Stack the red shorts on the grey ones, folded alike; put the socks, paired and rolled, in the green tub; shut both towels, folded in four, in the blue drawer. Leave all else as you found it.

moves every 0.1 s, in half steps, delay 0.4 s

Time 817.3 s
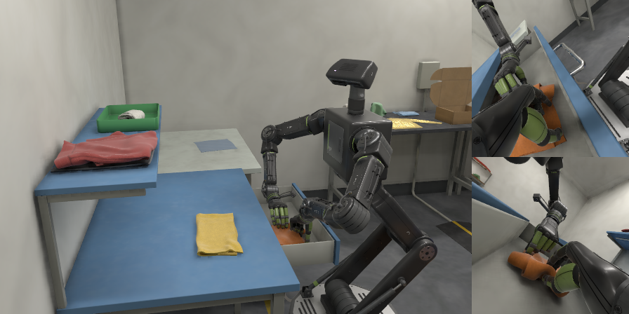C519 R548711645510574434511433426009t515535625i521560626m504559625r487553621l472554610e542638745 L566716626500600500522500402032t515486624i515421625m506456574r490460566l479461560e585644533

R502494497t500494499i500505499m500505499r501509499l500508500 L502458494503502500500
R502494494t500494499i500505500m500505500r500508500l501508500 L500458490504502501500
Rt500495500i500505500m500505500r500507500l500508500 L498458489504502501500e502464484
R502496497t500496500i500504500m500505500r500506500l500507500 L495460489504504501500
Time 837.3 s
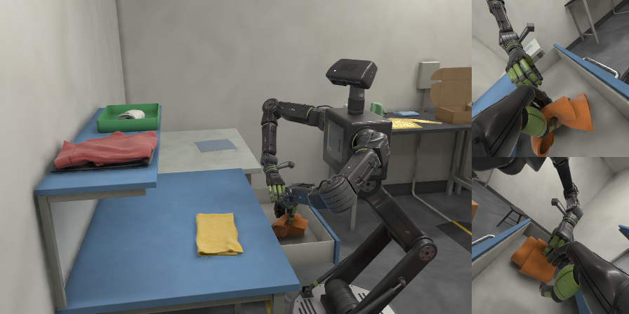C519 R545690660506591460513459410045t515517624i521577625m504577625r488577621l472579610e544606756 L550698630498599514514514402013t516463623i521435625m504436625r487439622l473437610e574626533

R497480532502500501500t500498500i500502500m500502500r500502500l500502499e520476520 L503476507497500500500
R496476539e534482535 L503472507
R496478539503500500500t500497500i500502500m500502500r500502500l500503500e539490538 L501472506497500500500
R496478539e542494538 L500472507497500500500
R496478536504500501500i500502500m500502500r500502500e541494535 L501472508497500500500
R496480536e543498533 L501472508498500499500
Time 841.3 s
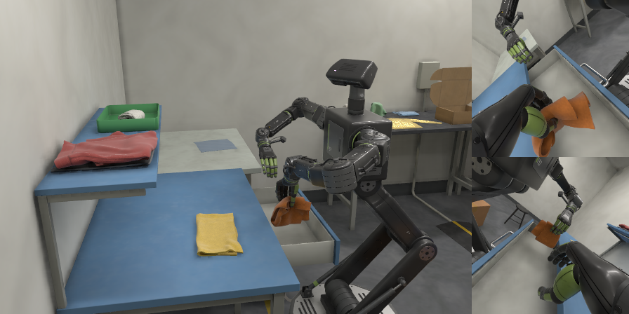C519 R538672700505594466514466407056t515511624i521583625m504583625r487583621l472586609e584609781 L551675624501600497515497401013t516464623i521435625m504436625r487439622l473437610e574611530

L509522464490500497500
L507524466490500497500e508494496
L504524471488500499500e504500498
L502524477488500499500e498502499
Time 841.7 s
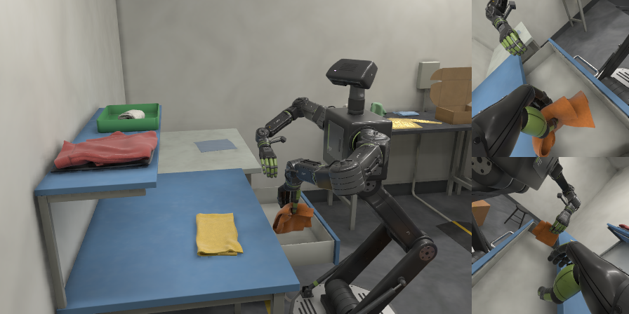C519 R538672700505594466514466407056t515511624i521583625m504583625r487583621l472586609e584609781 L553679615502599489514489402013t516464623i521435625m504436625r487439622l473437610e579611528

L504530481487500498500
L503532485481500499500
L504532488480500498500
L501534491480500498500
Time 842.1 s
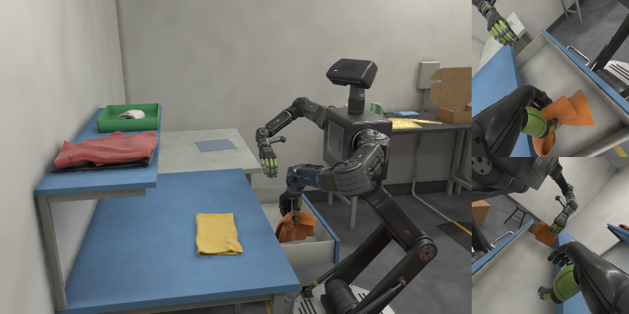C519 R538672700505594466514466407056t515511624i521583625m504583625r487583621l472586609e584609781 L554684608503598482514481403013t516464623i521435625m504436625r487439622l473437610e581611526

L501530498480500498500
L502526504482500497500
L500522510482500497500
L501518513480500498500
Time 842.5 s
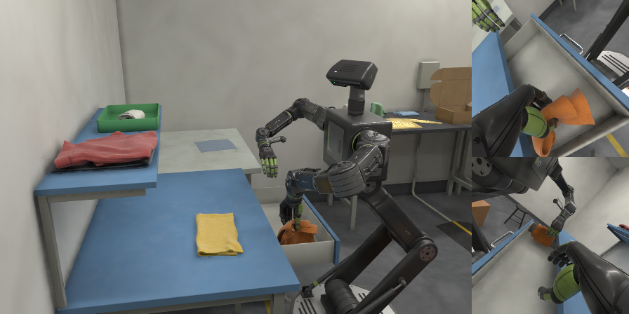C519 R539672700505594466514466407056t515511624i521583625m504583625r487583621l472586609e585610781 L554691604505595469514469406013t516464623i521435625m504436625r487439622l473437610e577613529

L498516516480500498500
L499518519482500497500
L499518519482500497500
L499518519481500499500
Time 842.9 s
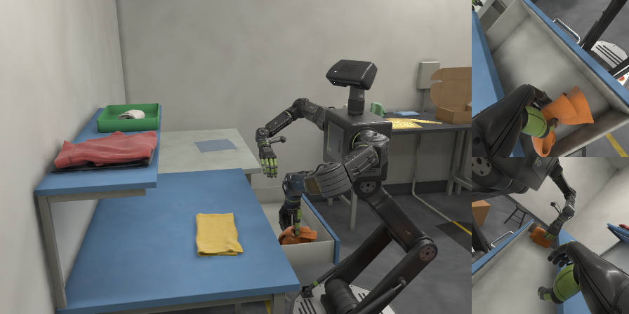C519 R538672700505594466514466407056t515511624i521583625m504583625r487583621l472586609e585610781 L554698604507590456513456411013t516464623i521436625m504436625r487439622l473437610e568615535

L500518520480500498500
L499518522480500498500
L498518520481500499500
L499518522482500497500
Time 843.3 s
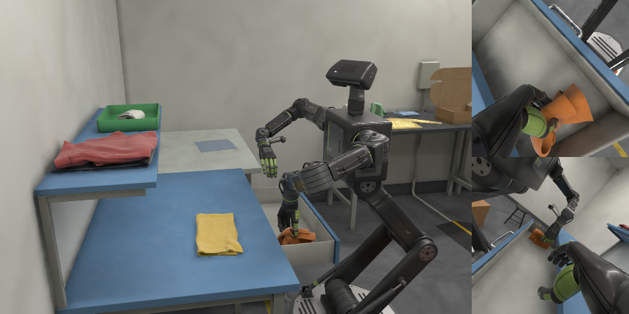C519 R538673700505594466514466407056t515511624i521583625m504583625r487583621l472586609e585610781 L554702607509582443512443419013t516464623i521436625m504437625r487439622l473437610e558618546

L500518520481500496500
L500518517480500498500
L499516514481500499500e488526551
L501514513484500498500e496536539
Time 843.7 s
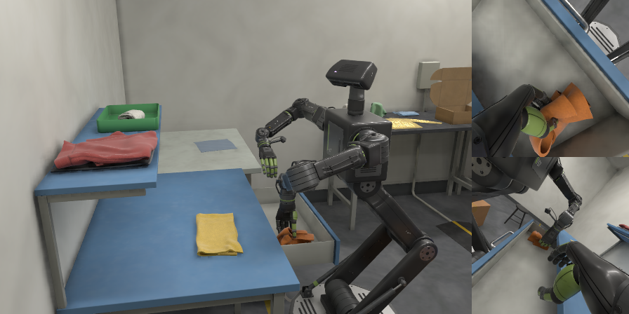C519 R538673700505594466514466407056t515511624i521583625m504583625r487583621l472586609e585610781 L553706612510572432511431429013t516464623i521436625m504437625r487439622l473437610e550621559

L500510507490500497500e500526520
hold
hold
hold
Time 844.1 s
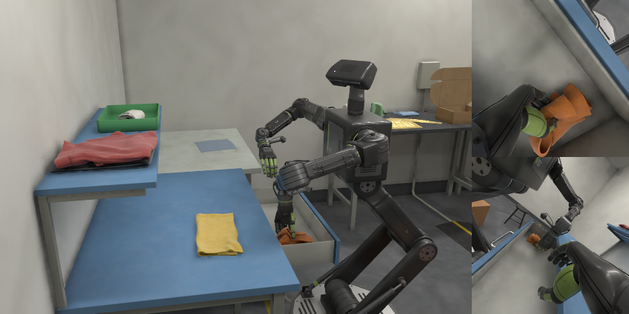C519 R538673700505594466514466407056t515511624i521583625m504583625r487583621l472586609e584610781 L553709615512562423509422438012t516464623i521436624m504437625r487439622l473437610e546626571

hold
hold
L501498498
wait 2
L501498498
hold
L501496498t500490497
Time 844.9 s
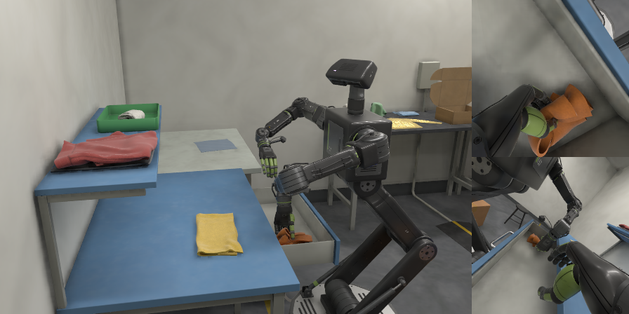C519 R538673700505594466514466407056t515511624i521583625m504583625r487583621l472586609e584609781 L553711616512557419508418443012t516464623i521436624m504437625r487439622l473437610e546630574

Lt500497499i500503500m500501500r500498500l500498500
L502496497t499507501i500498501m500497501r500494500l500494500
L502494497t499510501i500497501m500496501r501493500l500493500
L501492496t499512500i500494500m500492500r501492500l500492500
L502492494502500501500t499510500i500494500m500494500
L504494495t500509500i500493500m500494500r500494500l500493500
L502494497t500504500i500496500
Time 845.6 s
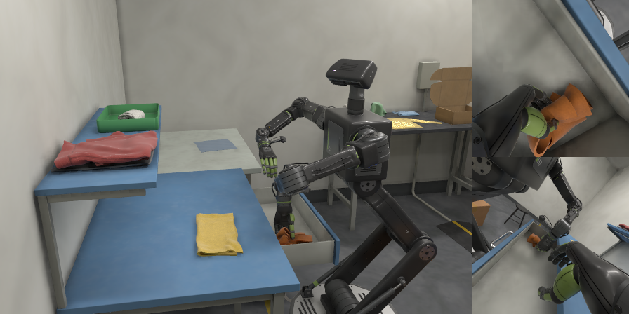C519 R538673700505594466514466407056t515511624i521583625m504583625r487583621l472586609e584609781 L552710616512557419508418443018t516468624i521434625m504435625r487436622l473434610e546629573

L502492497t500504500i500495500m500495500r500494499l500494500
L502492494t500502500
L502494494t500505500i500495500m500495500r500494500l500495500
L504494495
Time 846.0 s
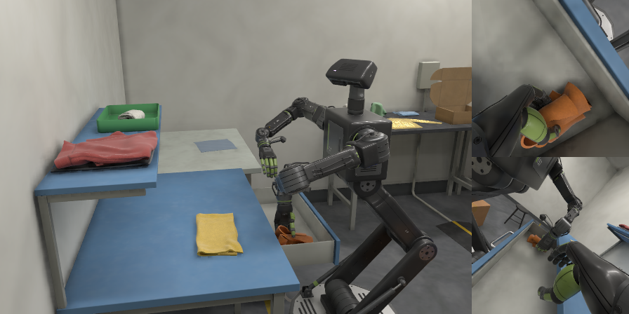C519 R538673700505594466514466407056t515511624i521583625m504583625r487583621l472586609e584609781 L553709615512558419509418443038t515480624i521427625m504428625r488428622l473426610e546628572

L502494497t500506500i500495500m500495500r500494500l500494499
L502494497502500501500m500496500
L502492497t500506500i500494500m500494500r500494500l500494500
L502492494
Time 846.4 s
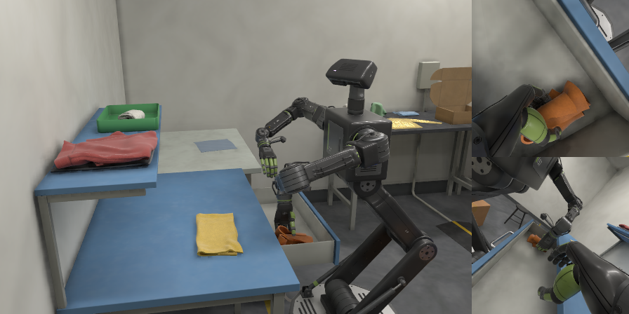C519 R538673700505594466514466407056t515511624i521583625m504583625r487583621l472586609e584609781 L553708614512558419509418443047t515484624i521422625m504422625r488422622l473420610e547627571

L502494494t501506500i500494500m500494500r500495500
L504494495l500498500
L502494497l500498499
Lt500501500
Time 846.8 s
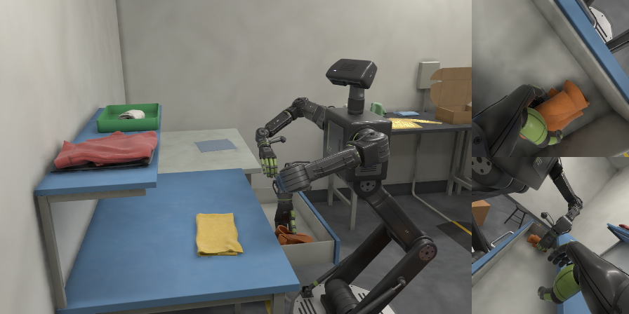C519 R538673700505594466514466407056t515511624i521583625m504583625r487583621l472586609e584609781 L553706614512558420509419442058t514490624i521417625m504417625r488416622l472413609e547627570

hold
hold
hold
hold
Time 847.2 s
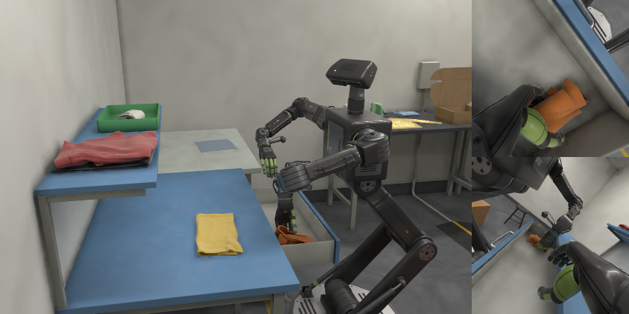C519 R538673700505594466514466407056t515511624i521583625m504583625r487583621l472586609e584609781 L553706613512558420509419442067t515495624i521412625m504412625r488412621l473412609e547626569

L503498500509500501500t500502500i500498500m500497500r500497500l499494498
L504498498518500503500t500505500i500495500m500495500r500495500l499493498
L502498497520500502500r500495500l499493498
L502498497520500502500t500505500i500495500m500496500r500495500l499493497
L504498498520500502500m500497500l500495498
L504500498519500504500t500505500i500495500m500495500r500495500l500494498
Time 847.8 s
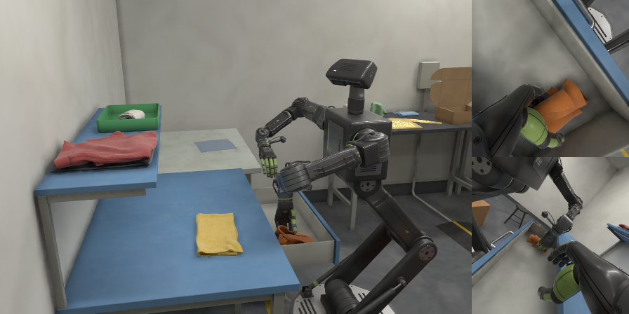C519 R538673700505594466514466407056t515511624i521583625m504583625r487583621l472586609e584609781 L553706614512560421509420440068t515495624i521412625m504411625r488411621l473413610e547626568

L502500497519500504500
L502498497520500502500t500505500i500495500m500495500r500495500l500495498
L502498497520500502500
L504500498519500504500t500503500m500497500r500497500l500496498
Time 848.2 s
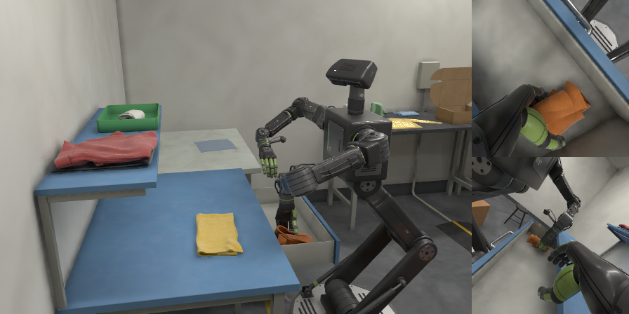C519 R538672700505594466514466407056t515511624i521583625m504583625r487583621l472586609e584609781 L553706614511572431510431429080t515501624i521406626m504406625r488405622l472406608e551626559

L503504500519500504500
L503506500522500504500t500501500i499499500m500498500r500498500
L501506498522500504500
L504506498520500502500t500501500i500498500m500498500r500498500l500499500
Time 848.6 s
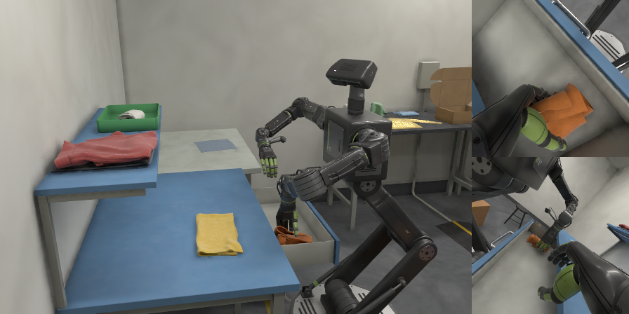C519 R538673700505594466514466407056t515511624i521583625m504583625r487583621l472586609e584609781 L553706614509582443512442419091t515506624i522400625m504401625r488400622l472401605e556626551

L504508498520500502500i500499500r500499500e527502473
L501508498521500505500t500502500i500499500m501498500r500499500l500499499
L501508498521500505500r500499500
L502508501520500502500
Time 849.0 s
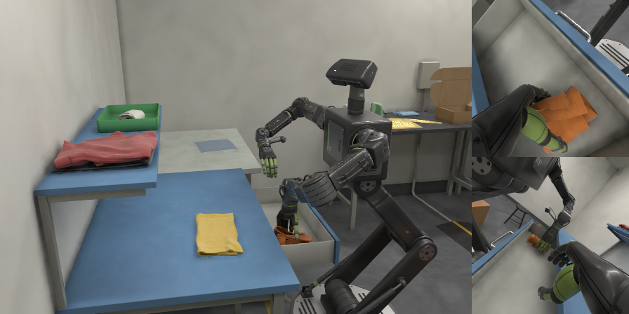C519 R538673700505594466514466407056t515511624i521583625m504583625r487583621l472586609e584609781 L553708614507590457513456411095t515508624i521398625m503398626r488398622l472399604e563627544

L500504510513500502500
L499500522506500502500
L498500530
L496500529503500500500t500499500
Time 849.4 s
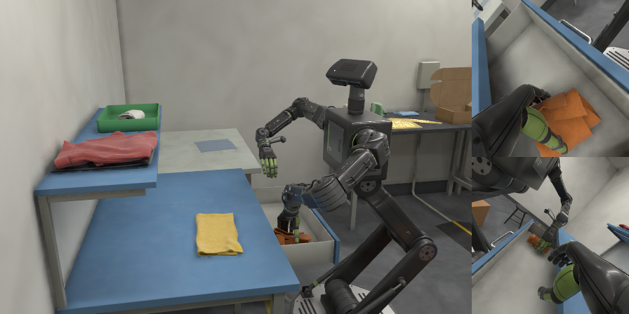C519 R538673700505594466514466407056t515511624i521583625m504583625r487583621l472586609e584609781 L554710615504596471514471405096t515510624i521398625m504397626r487396622l473400605e569628538

L497500528
L498500526
L497500525502500501500
L497498525504500501500
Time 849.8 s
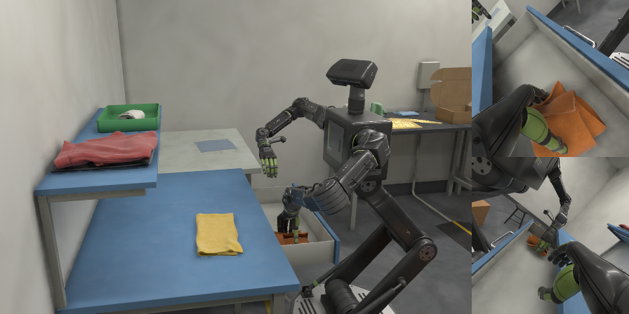C519 R538672700505594466514466407056t515511624i521583625m504583625r487583621l472586609e584609781 L553711619503597477514477404096t515510624i521398625m504396626r487396622l473401605e569631539

L498498523
L498500523
L498500523502500501500
L498500523503500502500m500501500r500501500
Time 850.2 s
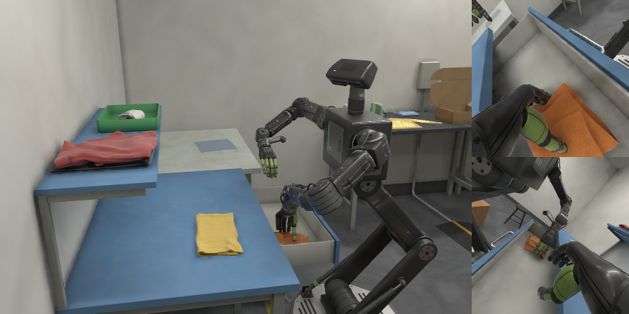C519 R538672700505594466514466407056t515511624i521583625m504583625r487583621l472586609e584609781 L552712626503598479514478403096t515509624i521398625m504396626r487396622l473401605e565633543

L498500523
L499498522503500500500
L501498513
hold
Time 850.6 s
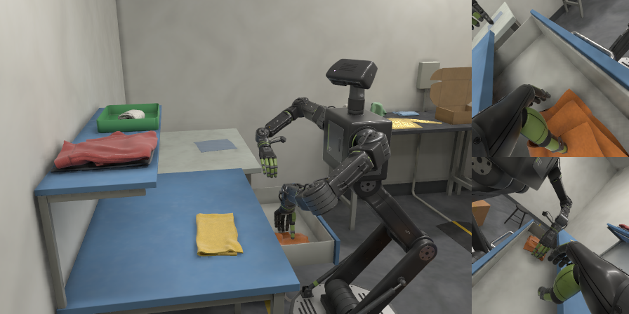C519 R538673700505594466514466407056t515511624i521583625m504583625r487583621l472586609e584609781 L551712631503598480514480403096t515509624i521398625m504396626r487396622l473401605e563635546

hold
L501498498
L501496498t500498501i500501500m500502500r500502500l499498499
L506490495499500502500
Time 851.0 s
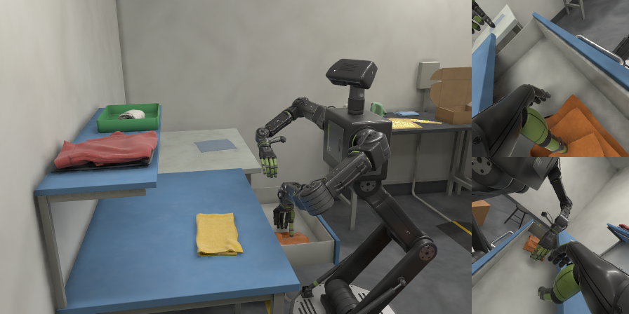C519 R538673700505594466514466407056t515511624i521583625m504583625r487583621l472586609e584609781 L551712636503598482514482403096t515509624i521398625m504397626r487397622l473401605e561637549

L510486490497500500500t500497501i500502500m500503500r500503500l499500500
L511482488496500499500i500499499
L514482488t500496500m500504500r500504500l500501501
L513490485500500500500e505486486
L512496484504500501500t500497500m500504500r500504500l500501500
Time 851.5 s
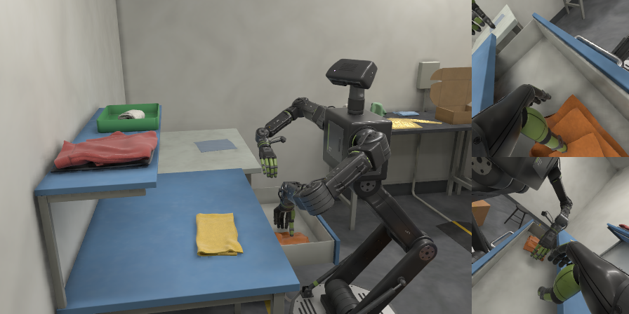C519 R538673700505594466514466407056t515511624i521583625m504583625r487583621l472586609e584609781 L551711635503598481514481403092t515508624i521402627m504399625r488398622l473401605e561636549

L510498483504500501500t500498500
L513500482504500501500t500496501i500495499r500502500l500501501
L513500482506500502500t501481501i500503500m500505500
L512500484506500502500t500497500i500502499r500504500l500503502
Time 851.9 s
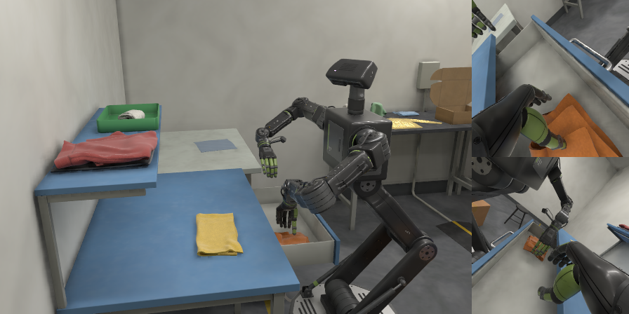C519 R538672700505594466514466407056t515511624i521583625m504583625r487583621l472586609e584609781 L554708633503598480514480403085t515503625i521405627m504403625r488402622l472403606e562634547

L510500483507500500500t500501499i501504499r500504500l500501500
L510502483t499506499l500502501
L508506489504500501500t500502499i501499497l500501500
L504512495t500493500i500494500m500503500
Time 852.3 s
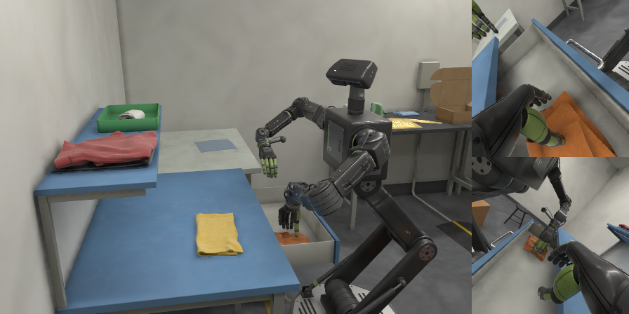C519 R538673700505594466514466407056t515511624i521583625m504583625r487583621l472586609e584609781 L556708629502599485515484402072t515493626i520406628m504407625r488405622l472404606e566633542

L501514498503500500500t501477499i499504501m500507499
L501512498504500501500t500497500i500502500m500501500
L501512498t500491500i500512499m500503500r500506500l500505502
L504512498502500501500t500495499i500510497m500504500r500509500l500508502
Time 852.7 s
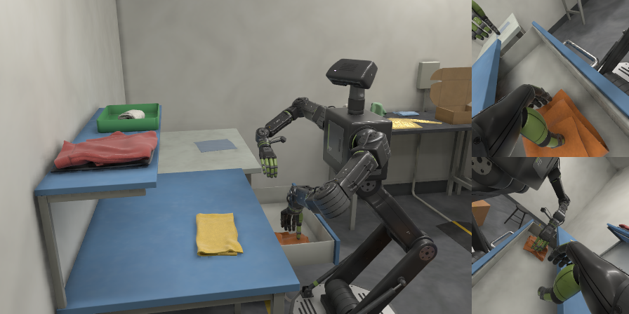C519 R538672700505594466514466407056t515511624i521583625m504583625r487583621l472586609e584609781 L558710627502599488515488402073t515497625i521408626m505409625r488408622l473407608e570633538

L504508498t500495499i500505498m500504499
L501502498i500503499m499505500r500508500l500508500
Lt500499500i500503500m499506500r500509500l500508500
Lt500501500i500503500
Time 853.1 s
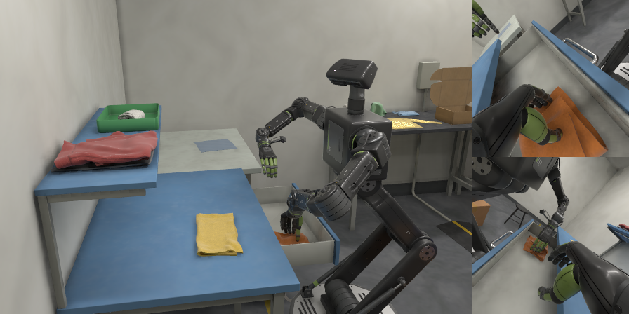C519 R538672700505594466514466407056t515511624i521583625m504583625r487583621l472586609e584609781 L558713627502600490515490402057t515486625i521414627m505413625r488411622l472409608e572635538

Lr500505500l500504500
Lt499500500i500502500m500502500r500504500l500504500
Li500501500
Lr500503500
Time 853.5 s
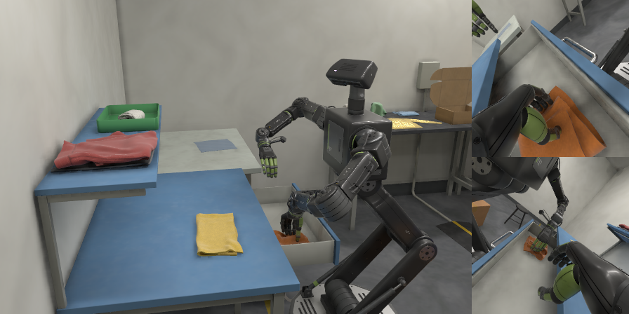C519 R538672700505594466514466407056t515511624i521583625m504583625r487583621l472586609e584609781 L558714627501600490515490402046t515481624i521420625m504420625r488422622l473420609e572636538

Lt500499500i500501500m500501500l500501500
Lr500502500l500501500
hold
Lm500501500l500501500
Lr500501500l500501500
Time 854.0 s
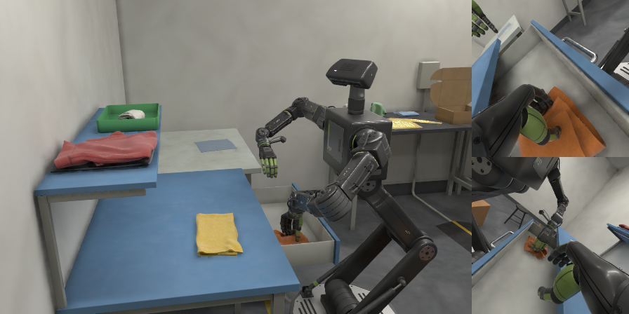C519 R538672700505594466514466407056t515511624i521583625m504583625r487583621l472586609e584609781 L558713627501600490515490402044t515482624i521422625m504423625r488427622l472425609e572636538

hold
Li500501500r500501500
hold
L501500498l500501500
L501502498
L501502498r500501500
L501502498
hold
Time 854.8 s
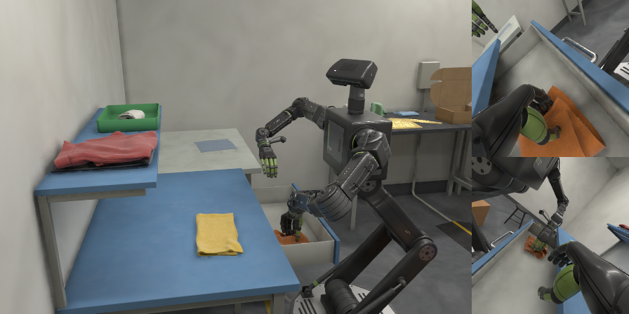C519 R538672700505594466514466407056t515511624i521583625m504583625r487583621l472586609e584609781 L558713627501600490515490402042t515482624i521423626m504425625r488429622l472427609e572636538

hold
L501502498
hold
L501502498
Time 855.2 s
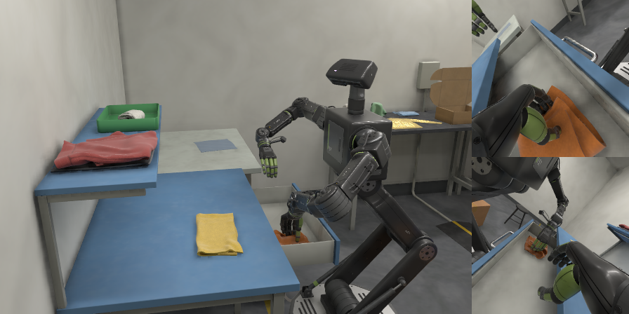C519 R538672700505594466514466407056t515511624i521583625m504583625r487583621l472586609e584609781 L558714627501600490515490402042t515481624i521423626m504425625r488429622l472427609e572636538

hold
hold
hold
hold
L501502498
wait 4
L501502498
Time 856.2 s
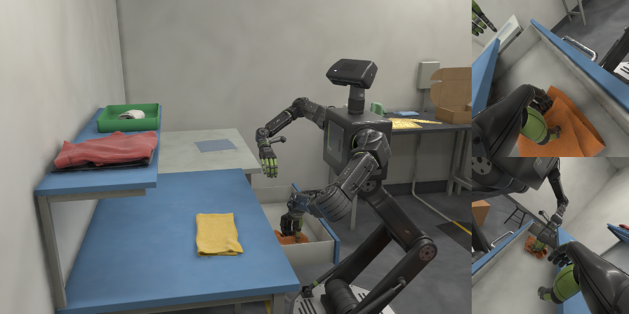C519 R538672700505594466514466407056t515511624i521583625m504583625r487583621l472586609e584609781 L558715627501600490515490402042t515481624i521423626m504425625r488429622l472427609e572636538

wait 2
L502502504
L500502510t500501500i500499500m500499501r500498500l500497500
L499500512498500499500t500509501i500491500m500490501r500487500l500487501
L498500513t500506500i500495500m500493500r500489500l501491500
L498500513497500500500t500512500i500489500m500487500r500484500l501488499
L501502513497500500500t500506500i500495500m500493500r500492499l500496499
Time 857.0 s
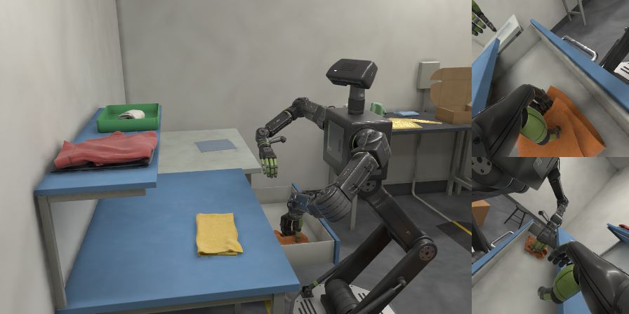C519 R539672700505594466514466407056t515511624i521583625m504583625r487583621l472586609e584609781 L558715627501600490515490402043t515482624i521423625m504425625r488429622l472427609e572637538

L500500510498500499500t500508500i500492500m500491500r500491499l500496499
L500500507498500499500t501504500i501496500m500496500r500496499
Lr500499500
L501502506497500500500t500492500i500503500m500502500r500508501l500504500
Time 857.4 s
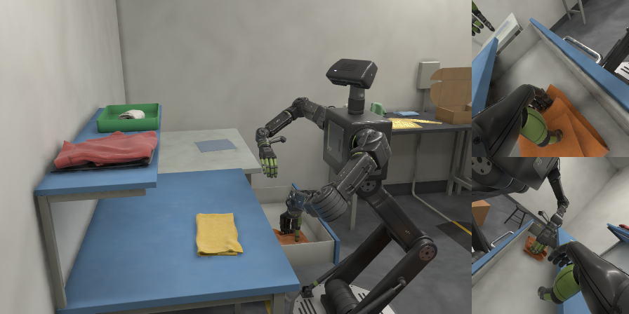C519 R538672700505594466514466407056t515511624i521583625m504583625r487583621l472586609e584609781 L557715630501599488514488402059t515490624i521416626m504416625r487415622l473414610e569638541

L501502506t501475498i500512500m500507500
L501500506t502460492i499521498m500511499r500507500
L499500504498500499500t504456486i499525496m500514498r500506500l500504500
L499502504t503470488i500520495m500513498r500508500l499505500
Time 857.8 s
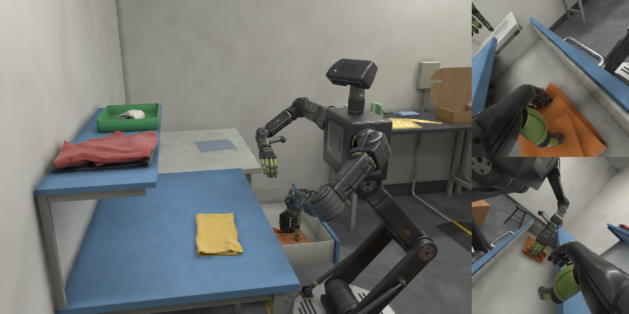C519 R538672700505594466514466407056t515511624i521583625m504583625r487583621l472586609e584609781 L557715632502599487515487402067t515495625i521413626m504413625r487410621l473413609e568638543

L501500506497500500500t501492497i500508498m500506499r500505500l500504500
L502498504t499511504i500498501m500498501r500501500l500501500
L502498504t498524505i500491501m500493502r500498500l500498500
L501500506t498526505i501491501m500493502r500497500l500497500
